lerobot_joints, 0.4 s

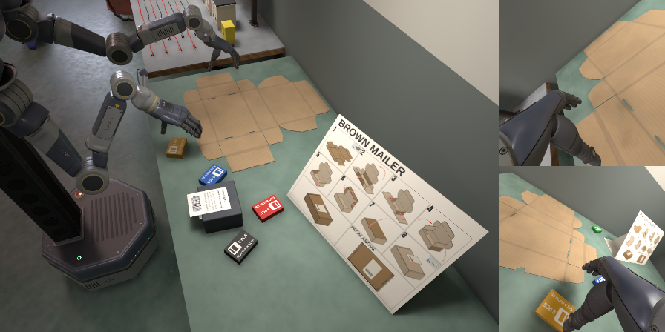R joints 23 28 -33 116 0 -103 29, 486 -198 100, 5 4 -100, 96 -29 4, 96, tips 15 -12 123, 21 106 124, 4 106 125, -13 107 122, -28 104 102. L joints -1 65 -9 39 4 -72 8, 726 151 71, -9 0 -100, -100 -1 9, 96, tips 15 12 123, 21 -106 124, 4 -106 125, -13 -107 122, -28 -104 102. Torso joints 500. Base. Camera 459 -998 838, 20 61 -77, 95 -32 0
{"right_j1.pos": 23.1, "right_j2.pos": 27.9, "right_j3.pos": -32.6, "right_j4.pos": 116.3, "right_j5.pos": -0.3, "right_j6.pos": -103.5, "right_j7.pos": 29.1, "right_grip.pos": 100, "right_thumb_x.pos": 14.9, "right_thumb_y.pos": -12.1, "right_thumb_z.pos": 123.1, "right_index_x.pos": 21.1, "right_index_y.pos": 105.7, "right_index_z.pos": 124.2, "right_middle_x.pos": 4.0, "right_middle_y.pos": 106.3, "right_middle_z.pos": 125.3, "right_ring_x.pos": -12.5, "right_ring_y.pos": 106.7, "right_ring_z.pos": 121.6, "right_little_x.pos": -28.2, "right_little_y.pos": 104.4, "right_little_z.pos": 102.2, "left_j1.pos": -1.5, "left_j2.pos": 65.3, "left_j3.pos": -9.4, "left_j4.pos": 39.2, "left_j5.pos": 4.3, "left_j6.pos": -72.3, "left_j7.pos": 8.4, "left_grip.pos": 100, "left_thumb_x.pos": 15.1, "left_thumb_y.pos": 12.0, "left_thumb_z.pos": 123.1, "left_index_x.pos": 21.1, "left_index_y.pos": -105.7, "left_index_z.pos": 124.2, "left_middle_x.pos": 4.0, "left_middle_y.pos": -106.2, "left_middle_z.pos": 125.3, "left_ring_x.pos": -12.5, "left_ring_y.pos": -106.9, "left_ring_z.pos": 121.5, "left_little_x.pos": -28.1, "left_little_y.pos": -104.4, "left_little_z.pos": 102.2, "t1.pos": 499.6, "forward.pos": 0.0, "left.pos": 0.0, "turn_left.pos": 0.0}

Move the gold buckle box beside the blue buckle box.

{"right_j1.pos": 9.9, "right_j2.pos": 21.7, "right_j3.pos": -25.4, "right_j4.pos": 116.1, "right_j5.pos": -13.3, "right_j6.pos": -105.2, "right_j7.pos": 32.0, "right_grip.pos": 100, "right_thumb_x.pos": 14.9, "right_thumb_y.pos": -12.0, "right_thumb_z.pos": 123.1, "right_index_x.pos": 21.1, "right_index_y.pos": 105.6, "right_index_z.pos": 124.3, "right_middle_x.pos": 3.9, "right_middle_y.pos": 106.3, "right_middle_z.pos": 125.3, "right_ring_x.pos": -12.6, "right_ring_y.pos": 106.7, "right_ring_z.pos": 121.6, "right_little_x.pos": -28.2, "right_little_y.pos": 104.3, "right_little_z.pos": 102.2, "left_j1.pos": -1.5, "left_j2.pos": 65.4, "left_j3.pos": -9.4, "left_j4.pos": 39.2, "left_j5.pos": 4.3, "left_j6.pos": -72.3, "left_j7.pos": 8.4, "left_grip.pos": 100, "left_thumb_x.pos": 15.1, "left_thumb_y.pos": 12.0, "left_thumb_z.pos": 123.1, "left_index_x.pos": 21.1, "left_index_y.pos": -105.7, "left_index_z.pos": 124.2, "left_middle_x.pos": 4.0, "left_middle_y.pos": -106.2, "left_middle_z.pos": 125.3, "left_ring_x.pos": -12.5, "left_ring_y.pos": -106.9, "left_ring_z.pos": 121.5, "left_little_x.pos": -28.1, "left_little_y.pos": -104.4, "left_little_z.pos": 102.2, "t1.pos": 499.4, "forward.pos": -0.2, "left.pos": 0.0, "turn_left.pos": 0.0}
